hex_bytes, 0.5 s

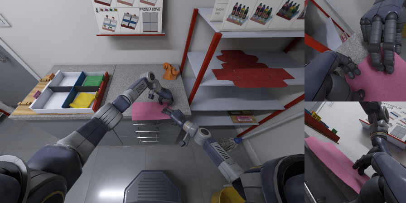R 95 634 367, -45 73 51, -48 -68 55, 74, tips 15 2 125, 24 91 126, 7 91 125, -9 40 66, -21 39 59. L 87 620 462, 1 100 -1, -100 1 7, 30, tips 15 -25 125, 24 -69 125, 6 -69 125, -10 -40 66, -21 -39 59. Base. Head 0 52. Camera 636, 0 79 61, 100 0 0

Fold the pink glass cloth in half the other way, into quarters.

8008008008008008003A680080080080080080080080080080080080080080080076F84A7F9800800800B0F800800800800800800800800800800800800800800800800800800800800
